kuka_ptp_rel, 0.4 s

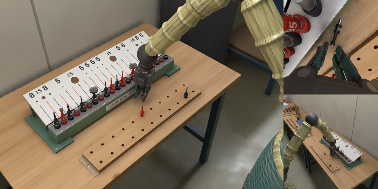R joints 141 7 0 106 -5 -30 79, 749 -261 46, 9 5 -99, -98 -19 -10, 24. Torso joints 524. Base. Camera 220 600 1043, 37 -61 -70, -85 -53 0

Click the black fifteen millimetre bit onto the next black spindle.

PTP_REL {A1 -0.83, A2 0.04, A3 -0.07, A4 0.03, A5 0.05, A6 0.86, A7 -0.16}
